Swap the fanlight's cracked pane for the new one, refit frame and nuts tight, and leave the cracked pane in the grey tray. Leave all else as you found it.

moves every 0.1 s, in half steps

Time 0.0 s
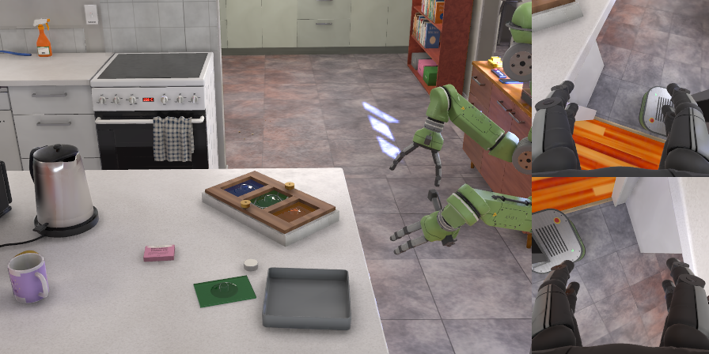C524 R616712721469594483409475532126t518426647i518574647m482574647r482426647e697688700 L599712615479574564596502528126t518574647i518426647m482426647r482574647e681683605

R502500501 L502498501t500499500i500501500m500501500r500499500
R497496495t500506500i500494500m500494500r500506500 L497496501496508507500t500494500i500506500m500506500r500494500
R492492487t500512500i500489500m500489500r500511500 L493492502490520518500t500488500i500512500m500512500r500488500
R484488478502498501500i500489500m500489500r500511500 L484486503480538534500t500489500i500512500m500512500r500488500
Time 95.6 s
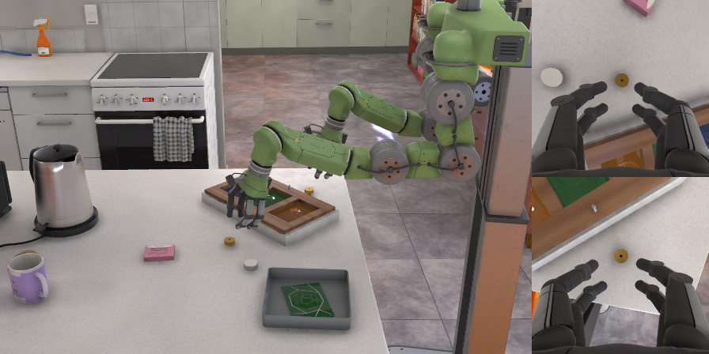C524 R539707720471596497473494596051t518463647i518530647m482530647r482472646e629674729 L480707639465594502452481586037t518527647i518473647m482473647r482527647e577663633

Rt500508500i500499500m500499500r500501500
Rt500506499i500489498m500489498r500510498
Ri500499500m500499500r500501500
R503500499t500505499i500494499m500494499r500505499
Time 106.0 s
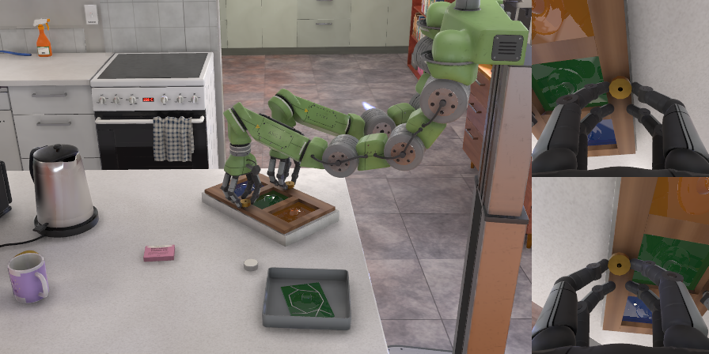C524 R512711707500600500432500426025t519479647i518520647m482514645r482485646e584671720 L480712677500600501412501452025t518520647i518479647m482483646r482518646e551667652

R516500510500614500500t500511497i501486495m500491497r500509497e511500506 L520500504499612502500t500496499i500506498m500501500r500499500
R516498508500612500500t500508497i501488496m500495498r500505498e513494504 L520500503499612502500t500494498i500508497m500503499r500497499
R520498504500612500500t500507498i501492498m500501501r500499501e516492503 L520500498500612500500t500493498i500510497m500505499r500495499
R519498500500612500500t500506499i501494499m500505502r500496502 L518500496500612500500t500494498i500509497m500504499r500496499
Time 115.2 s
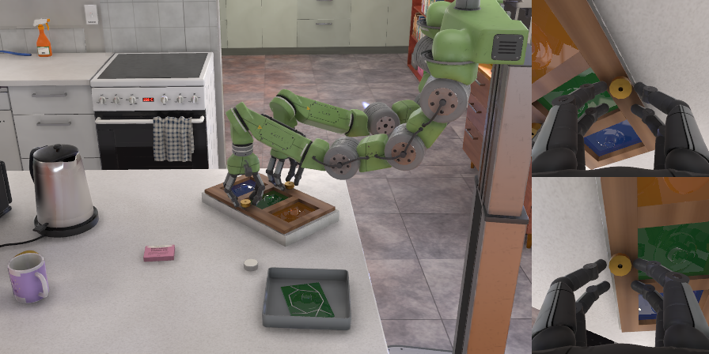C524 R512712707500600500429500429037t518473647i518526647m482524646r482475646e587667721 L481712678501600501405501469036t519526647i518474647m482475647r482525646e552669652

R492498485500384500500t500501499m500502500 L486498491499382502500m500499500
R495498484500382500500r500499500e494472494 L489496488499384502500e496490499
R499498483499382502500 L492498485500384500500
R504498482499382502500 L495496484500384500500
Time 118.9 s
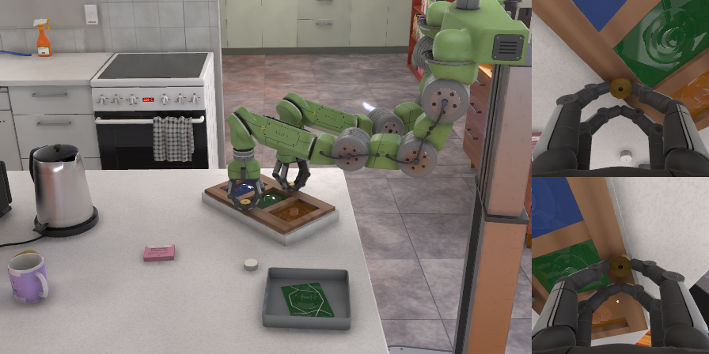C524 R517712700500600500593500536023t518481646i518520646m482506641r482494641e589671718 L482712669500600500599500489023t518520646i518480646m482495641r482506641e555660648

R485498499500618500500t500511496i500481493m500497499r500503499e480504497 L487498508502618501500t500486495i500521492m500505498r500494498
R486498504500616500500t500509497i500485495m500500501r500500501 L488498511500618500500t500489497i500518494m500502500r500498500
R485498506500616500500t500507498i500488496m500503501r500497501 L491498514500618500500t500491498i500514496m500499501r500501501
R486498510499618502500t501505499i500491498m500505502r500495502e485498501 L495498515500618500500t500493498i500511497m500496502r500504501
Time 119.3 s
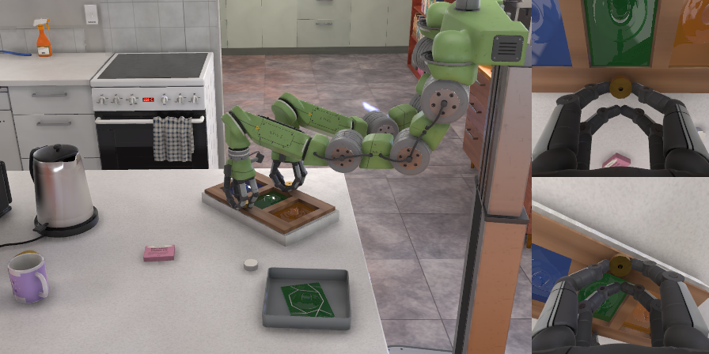C524 R513712700500600500589500455024t518480646i518520647m482507643r482493643e585673718 L478712671500600500558500419024t518520647i518480647m482494642r482507643e552662649

R489498513500618500500t501504499i500493498m500506502r500494502 L498498518502618501500t500495499i500509498m500494502r500506502
R492498516500618500500t500503499i500494498m500506502r500494502e490494505 L501498517501618503500t500496499i500507498m500494502r500506502
R496500518500618500500t500503499i500495498m500505501r500495501 L504498518499618502500t500497499i499506498m500494502r500506502
R500500519500618500500t500502499m500504501r500496501e497500508 L509498518500618500500i499505498m500495501r500505501
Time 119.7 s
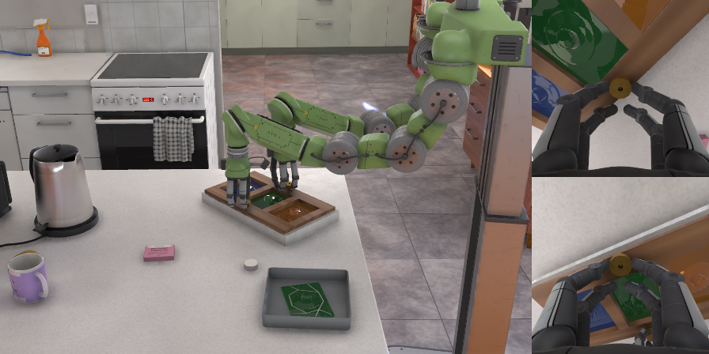C524 R511712703500600500526500403025t518480647i518521647m482514645r482487645e583672719 L478712674500600500478500402026t518521647i518479647m482488645r482514645e550664651

R503498518500618500500t500503499i500493498m500501500r500499500 L511500516500618500500t500498499i499505499m500496501r500504501
R507498517502618501500t500507498i500488497m500495499r500505499e504498508 L515498513500618500500i499505499
R509498516502618501500t500512496i500481494m500488496r500512496e508496507 L518498510500618500500t500494498i499510497m500503499r500497499
R514498515500618500500t500516494i500476491m500483493r500516493e510496508 L519498506500618500500t500490497i499515495m500509497r500491497
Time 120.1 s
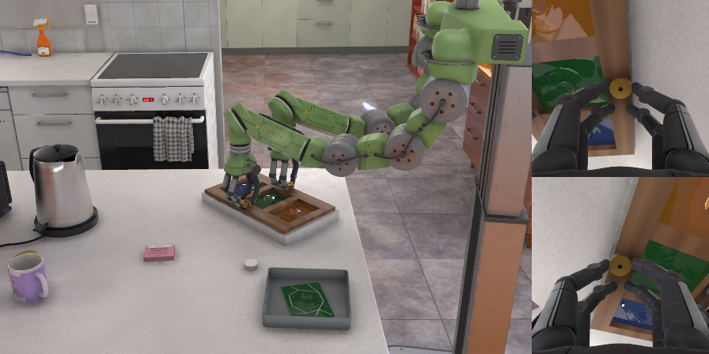C524 R512712706500600500446500416024t518480647i518520647m482511644r482489644e584672720 L480712677500600500413500451026t518521647i518479647m482485645r482517646e551667652

R517500512500618500500t500513496i500480493m500490496r500509496 L520500503500618500500t500485495i499522492m500516494r500484494
R518498508500618500500t500509497i500485495m500500499r500500499e513498504 L522498499500618500500t500486495i499521492m500512495r500488495
R520498504500618500500t500507498i500489496m500504501r500497501e516492503 L520498496500618500500t500490496i499516494m500504498r500496498
R520500503500618500500t500505498i500491497m500506502r500495502e516498503 L520498492500618500500t500492497i499512496m500497501r500502501e503510497
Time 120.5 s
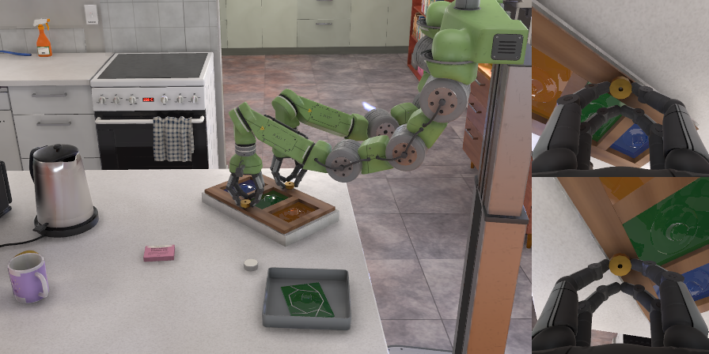C524 R515712708500600500401500484024t518480647i518520647m482507642r482493642e588672721 L484712678500600500405500532024t518520647i518480647m482495642r482507642e553671652

R520500498500618500500t500504499i500493498m500506503r500494503 L516498489500618500500t500494498i499510497m500495502r500505502
R518498496500610500500t500503499i500494498m500506502r500494502 L515498488502610501500t500495499i499507498m500494503r500506503
R512498496500572500500t500503499i500495499m500505502r500495502 L509498491502570501500t500496499i499506498m500494502r500507502
Rt500503499i500496499m500504501r500496501 L504498495500528500500t500497499i499505499m500495502
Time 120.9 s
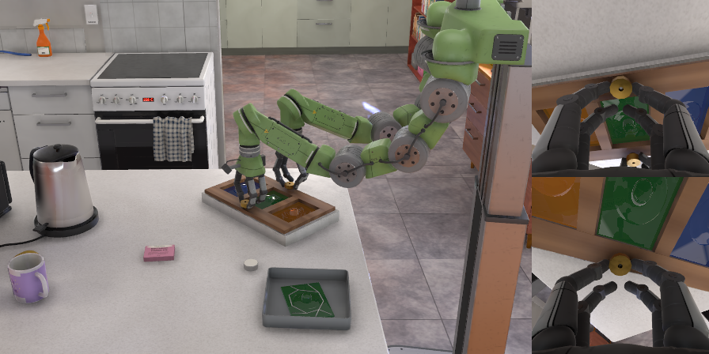C524 R518712708500600500415500553025t518479647i518521647m482514645r482486645e590675721 L486712676500600501449499586025t518521647i518480647m482489645r482513645e555674651

Rt500504499i500494498m500501500r500499500 Li499504499m500496501r500504501
Rt500507498i500489497m500495499r500504499 Li499505499
Rt500506498i500491497m500495498r500505498 L502498501500498500500i499505499m500501500r500499500
R500500500502492501500t500502500i500497500m500499500r500501500 L502498501500492500500t500499500i500502500m500501500r500499500
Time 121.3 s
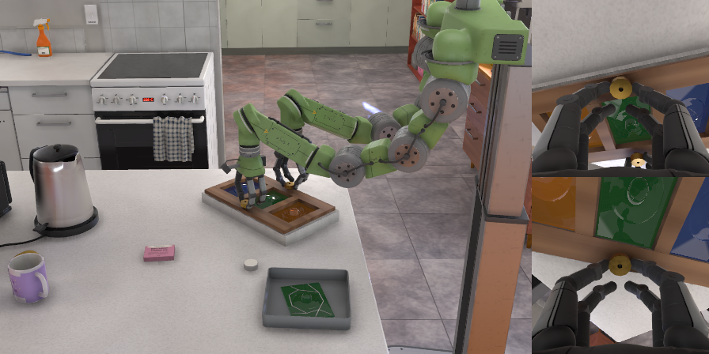C524 R518712708500600500416500554025t518479647i518520647m482512645r482487645e589675721 L486712676500600500451500587026t518521647i518479647m482485645r482516645e555674651

R499500502502482501500t500499500i500501500m500504501r500497501 L501498503500482500500t500501500i500499500
R497498503500462500500t500498500i500502500m500506501r500495501 L498498506500462500500t500502500i500499500m500499500r500501500e494500504
R494498504500440500500t500498500i500503500m500505501r500495501 L496498507500440500500t500502500i500498500m500497500r500503500
R489498503500414500500t500497500i500503500m500504501r500495501 L493498508500414500500t500503500i500497500m500496500r500504500
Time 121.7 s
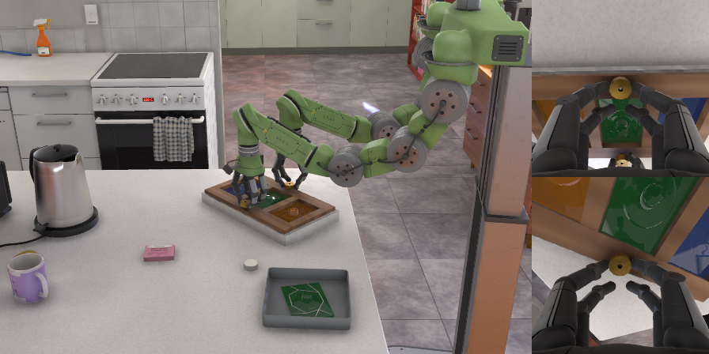C524 R517712708500600500405500531029t518477647i518522647m482517645r482484645e589674721 L485712676500600500431500572029t518523647i518478647m482486645r482516645e554673652

R485498501500394500500t500496500i500505500m500507501r500492501e489474501 L489498509500394500500t500504500i500495499m500492500r500507500e495486503
R486498497500384500500i500503500m500507501r500492501e489472501 L487498506500384500500t500502500m500491501r500507501e485486506
R487498496500384500500m500507501 L486498504500382500500i500498500m500492501r500506501
R488500492500384500500m500504500r500496500 L485498499500382500500r500504501
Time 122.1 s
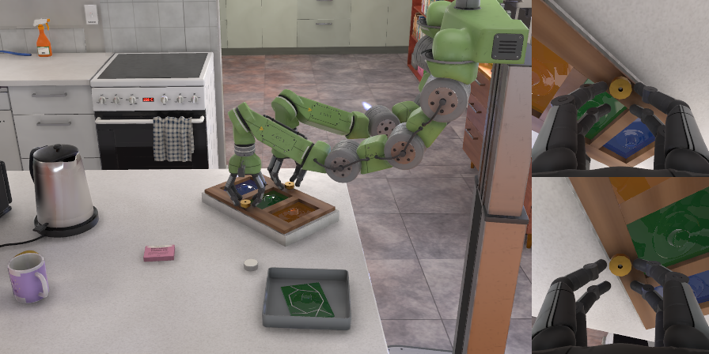C524 R513712708500600500411501455036t518474647i518526647m482523647r482476646e587669721 L482712678501600500400501502036t518526647i518474647m482477646r482523646e552670652

R487498487500382500500 L485496495499382502500
R492498485500382500500 L486498491500384500500
R495498484500382500500m500501500e494472494 L489498488500384500500m500499500r500501500e492488497
R499500483500382500500 L492498485500382500500
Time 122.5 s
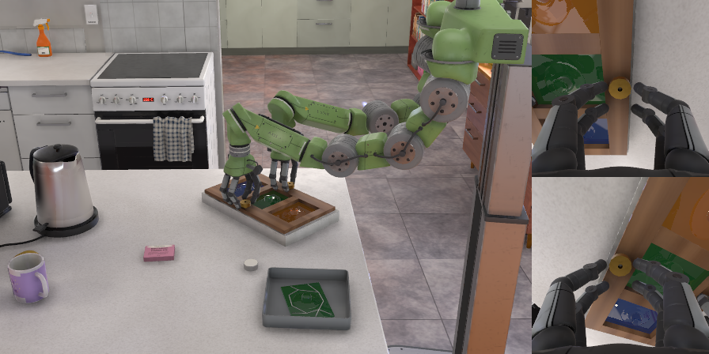C524 R511712705500600501474501404036t518473647i518526647m482525646r482474646e585664720 L479712676500600500432500427036t518526647i518474647m482475646r482525646e550667652

R502498482498384499500 L494498485500382500500
R508498484498384499500 L499498483500382500500
R510498484499382502500 L502498482500382500500
R513500485499382502500 L506498483500382500500
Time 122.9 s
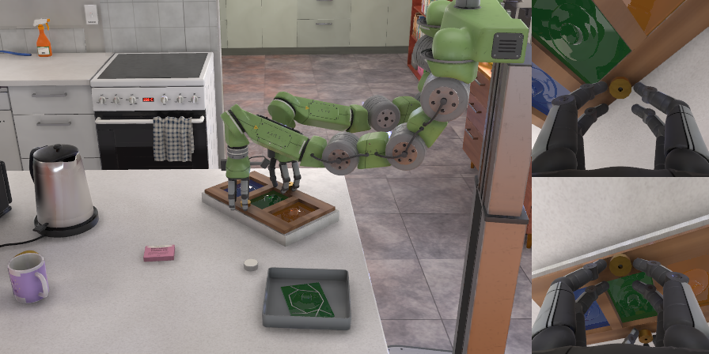C524 R512712702500600500554500416036t518473647i518526647m482526646r482474646e586660719 L478712673500600500509500400036t518526647i518474647m482474646r482526646e550664650

R515498488500382500500 L510498484500384500500
R518498491500382500500 L511498485500384500500
R519498494500382500500e513500500 L515498486500382500500e504494495
R522498499500384500500 L518498489500382500500
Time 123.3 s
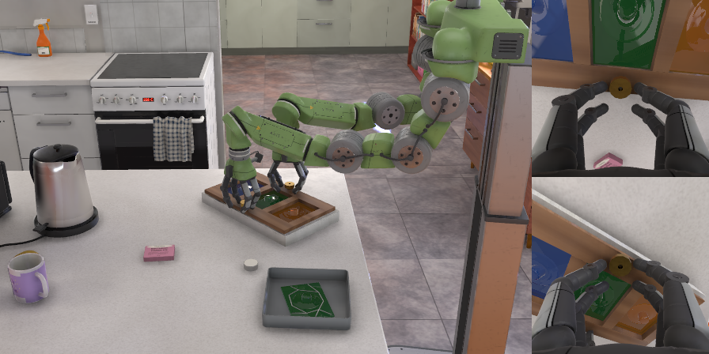C524 R514712700500600500596500473036t518473647i518526647m482526646r482474646e589658719 L479712670500600500573500431036t518526647i518474647m482474646r482526646e553662648

R520498503500382500500e512516502 L519498494500382500500
R519498506500382500500e509520503 L520498498500382500500
R518500508500382500500 L520498503500382500500
R515498513500382500500e509508505 L520498504500382500500
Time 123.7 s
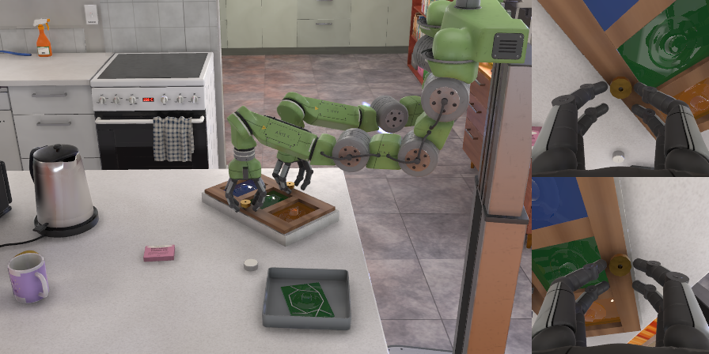C524 R518712700500600500578500562036t518473647i518526647m482526646r482474646e592661720 L483712669500600500598500519036t518526647i518474647m482474646r482526646e557660647

R514502515500382500500e506514506 L519500506501382498500e506494500
R509500516500382500500 L515498511500384500500
R507498517500382500500e503506505 L514498515500382500500
R502498520500384500500 L511498516500382500500
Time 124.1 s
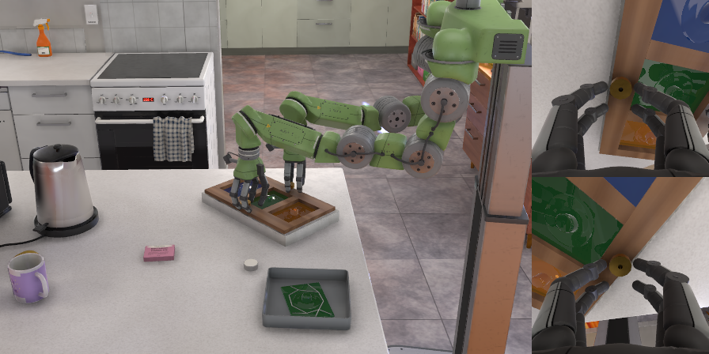C524 R520712703500600500516500599036t518473647i518526647m482526646r482474646e594662721 L486712671500600500561500579036t518526647i518474647m482474646r482526646e559658648

R501498517500390500500 L508498515500390500500
R501498511500428500500 L505498510500430500500
L503498503500472500500
L502498501
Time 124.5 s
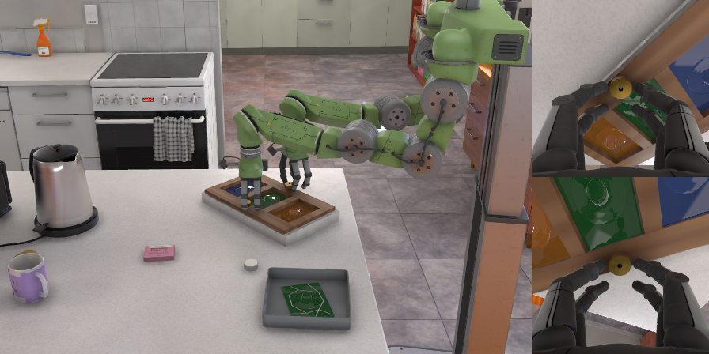C524 R519712706500600500455500589036t518473647i518526647m482526646r482474646e594661722 L487712673500600500502500600036t518526647i518474647m482474646r482526646e560655648

R500500500500500500500 L502498501500500500500
hold
R502498501
R504498499t500504499i500496499m500498500r500502500 Lt500496499i500504499m500502500r500498500
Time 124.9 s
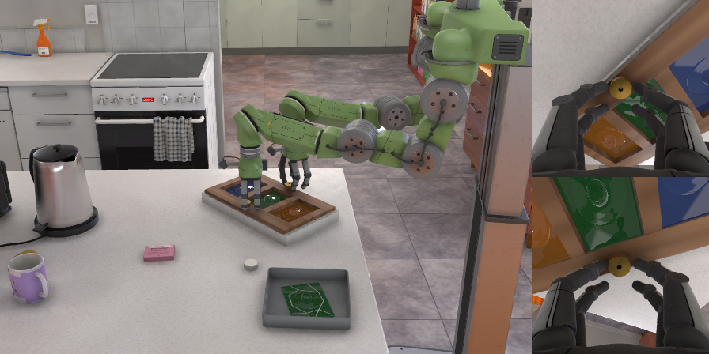C524 R519712706500600500455500589036t518473647i518526647m482526646r482474646e594661722 L487712673500600500502500600036t518526647i518474647m482474646r482526646e560655648

R504498499502508501500t500506499i500494499m500495500r500504500 L503500499500508500500t500494499i500506499m500505500r500495500
R503498497502518501500t500506500i500495500 L503500497500518500500
R504498493500538500500t500504500i500496500m500495500r500504500 L503500492500538500500t500496500i500505500m500504500r500496500
R503500491500560500500t500501500i500499500m500499500r500501500 L501498490500560500500t500497499i500506498m500505498r500495498
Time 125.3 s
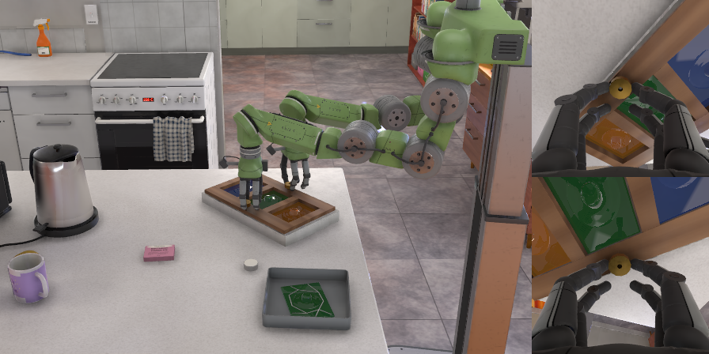C524 R520712705500600500468500595027t518478647i518521647m482521646r482478646e594661721 L487712673500600500515500599026t518521646i518478646m482479646r482521646e560656648

R503500486500586500500t500508497i500488496m500488496r500512496 L498498487500586500500t500488496i500518494m500517494r500483494
R501500484500606500500t500517493i500476490m500477490r500523490 L494500485500606500500t500480492i500528487m500527488r500473488
R499498483499616502500t500522490i500469485m500471486r500529486 L490498486500616500500t500478490i500531485m500526487r500474487
R495498484499618502500m500480490r500520490 L487498489500618500500t500477490i500532485m500517492r500483492
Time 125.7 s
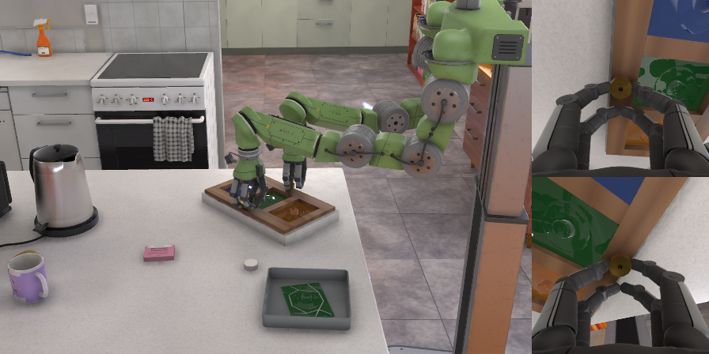C524 R519712702500600500536500593023t518480646i518519646m482505640r482494640e593665720 L485712670500600500575500566023t518519646i518481646m482495640r482505640e559658647

R492498487500618500500t500523491i500469486r500515494 L485498493500618500500t500480492i500528488m500511495r500489495
R489498488500618500500t500521492i500471487m500487495r500513495 L485498495502618501500t500483493i500524490m500508497r500492497
R486498491500618500500t500520492i500472488m500488495r500512495 L485498499502618501500t500485495i500521493m500505499r500495499
R485498495500618500500t500517494i500475490m500491497r500508497 L484498503499618502500t500488496i500517494m500502500r500498500
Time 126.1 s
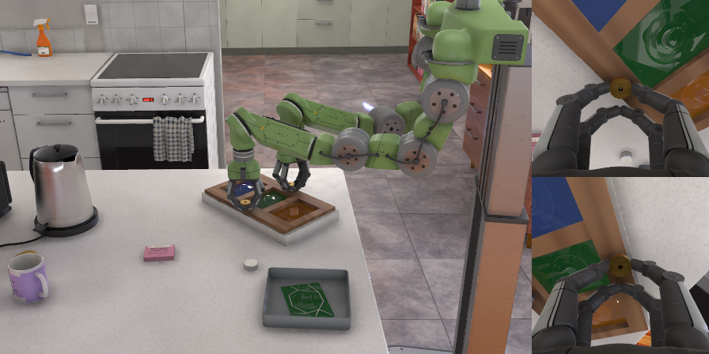C524 R517712700500600500593500536023t518481646i518520646m482505641r482494641e589669719 L482712669501600501599499489023t518519646i518480646m482494641r482506641e555660647

R485498499500618500500t500513496i500481493m500497499r500503499 L487498508499618502500t500489497i500515495m500500501r500500501
R484498503499618502500t500509497i500485495m500501501r500498501 L488498511500618500500t500491497i500512496m500497501r500503501
R485498506499618502500t500507498i500489497m500504502r500496502e481508500 L491498514500618500500t500493499i500509498m500495502r500505502
R486498510500618500500t500506498i500491498m500506502r500494502 L493498515500618500500t500495498i500507498m500494502r500506502
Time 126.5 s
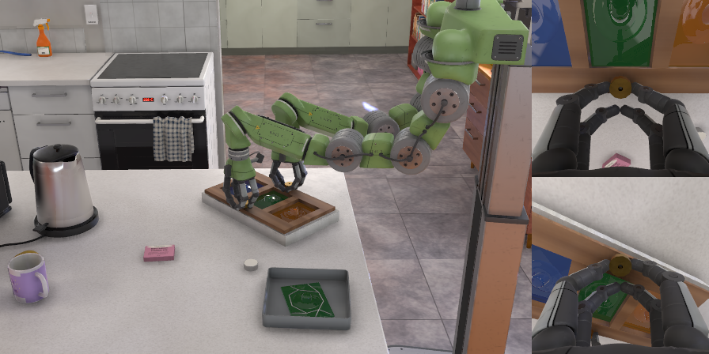C524 R513712700500600500589500454024t518480647i518520646m482507643r482492643e585672718 L479712671500600500558500418024t518520647i518480647m482491643r482509643e552662649

R489498513500616500500t500504499i500493498m500507502r500493502 L496498518500618500500t500496499i500506498m500493502r500507502
R491498514500618500500t500504499i500494499m500506502r500493502e488500504 L500500519500618500500i500506499
R495498515500618500500t500503499i500495498m500505501 L504500518502618501500t500497499i500505499m500495501r500504501
R500500519500618500500r500496501e497494508 L509498518502618501500t500495498i500506498m500499500r500501500
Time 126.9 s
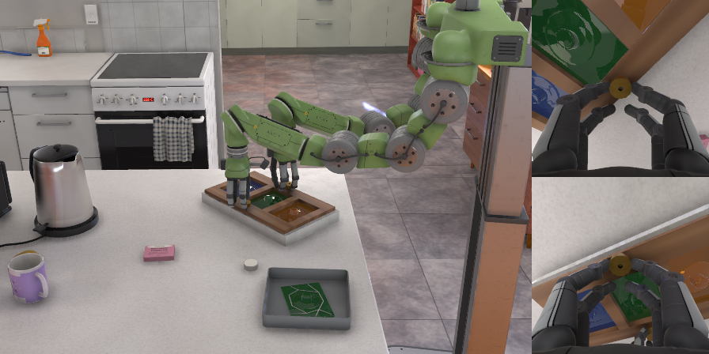C524 R511712703500600500526500403025t518479647i518521647m482514645r482485645e583673719 L478712674500600500478500402025t518520647i518479647m482485645r482515645e550664651

R503500518502618501500i500494498m500501500r500499500e502496507 L512500515500618500500t500493498i500509497m500503499r500498499
R506500519502618501500t500507498i500489497m500496499r500504499 L515500513499618502500t500491497i500513496m500507498r500494498
R509498516500618500500t500511496i500484494m500490496r500510496e506502508 L518498510499618502500t500487496i500518494m500512496r500489496
R512498515500618500500t500516494i500477491m500484493r500517493e510496508 L521498507500618500500
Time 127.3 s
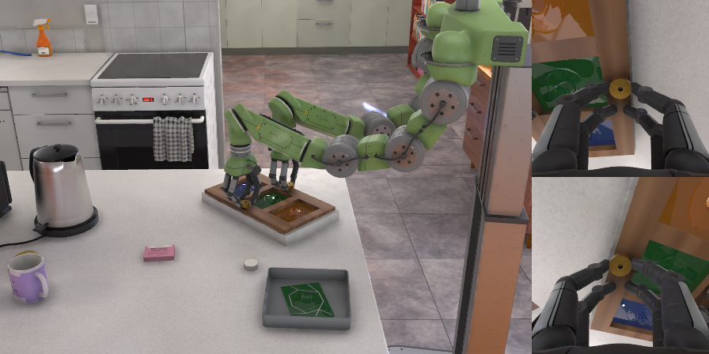C524 R511712706500600500454500411025t518480647i518521646m482514645r482485645e584673720 L480712677500600500418500442024t518520647i518480647m482488644r482512644e551667652

R515498511500616500500t500514495i500479492m500489495r500512495 L520498503500618500500t500489497i500515495m500504499r500496499
R518498510500618500500t500511496i500483494m500498499r500502499e513498504 L522500499500618500500t500492497i500511496m500497501r500503501
R520498504500618500500t500508497i500488496m500503502r500497502e517492506 L520500496500618500500t500494498i500509497m500494502r500505502
R520498503500618500500t500506498i500490497m500505502r500494502 L520498492500616500500t500495498i500507498m500493502r500506502
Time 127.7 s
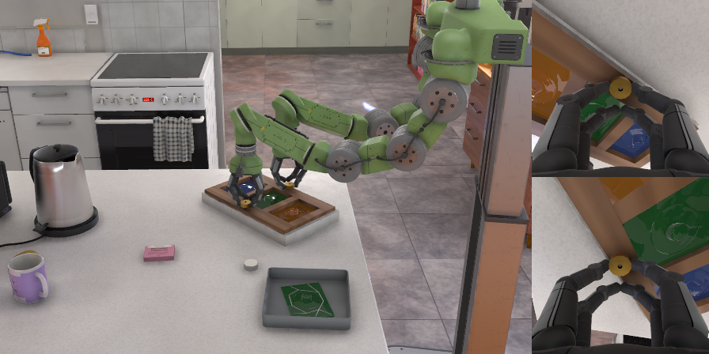C524 R515712708500600500401500484024t518480647i518520646m482507642r482493642e587672721 L484712678500600500405500532024t518520647i518480647m482491643r482509643e554671652

R520498498500618500500t500505499i500492498m500507503r500493503 L516498489500616500500t500496498i500506498m500493502r500506502
R518498496500610500500t500504499i499494498m500507502r500493502 L515500488500610500500t500496499i500505499m500495502r500505502
R512498496502572501500 L509498491500572500500t500495499i500506499m500498501r500502501
Rm500502500r500498500 Lt500492498i500511497m500504499r500496499
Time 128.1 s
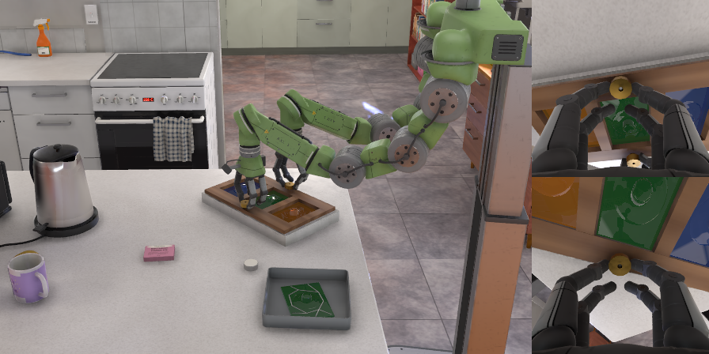C524 R518712708500600500415500553025t518479647i518520646m482514644r482485645e589676721 L486712676500600500450500586025t518521647i518480647m482485645r482515645e555675651

R502500501500504500500t500507497i499490497m500497499r500503499 L503498499500504500500t500488496i500515495m500509496r500491496
R502500501t500511496i499485495m500492497r500509497 Lt500490497i500512496m500506498r500494498
Rt500514495i499481493m500488496r500512496 Lt500492497i500509497m500501500r500500499
Rt500512496i500484495m500491497r500509497 L502498501500498500500t500495498i500506498m500497501r500503501
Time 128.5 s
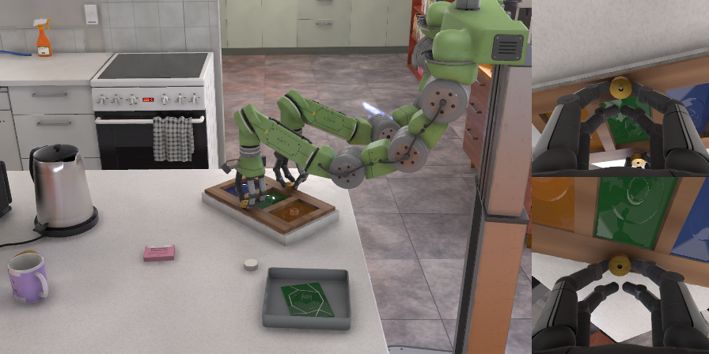C524 R518712708500600500416500555024t518480647i518520646m482508642r482492642e589676721 L486712676500600500451500587024t518520647i518480647m482491643r482509643e555675651

R502498501500492500500t500504499i500495499m500501501r500498501 L502498501500492500500t500498499i500502499m500499500r500501500
R499498502500482500500t500499500i500501500m500507502r500493502 L501498503500482500500t500501500i500499500
R497498503500462500500t500498500i500502500m500508502r500492502 L499498504500462500500t500501500m500499500r500501500
R495498503500440500500t500498500i500502500m500507502r500493502 L496498507500440500500t500502500i500498500m500498500
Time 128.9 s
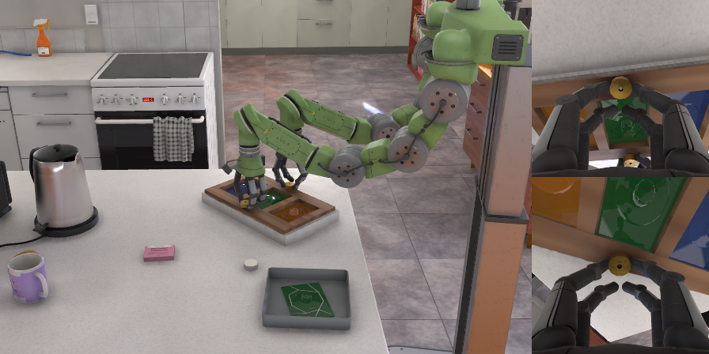C524 R517712708500600500410500543027t518478647i518521647m482511643r482488644e589675721 L486712676500600500440500580027t518522647i518479647m482490643r482510643e555674651

R491498503500414500500t500497500i500503500m500506501r500494501e494474500 L493498508500414500500t500502500i500498500m500497500r500503500e495492503
R487498502500396500500t500496500i500504500m500508501r500492501 L491498509500396500500t500506500i500494500m500492501r500508501
R484500497500388500500t500497500i500504500m500509501r500492501 L487498506500388500500t500504500i500496500m500489502r500511502
R485500495500386500500m500508502r500493502 L486498504500386500500t500502500m500489503r500511503
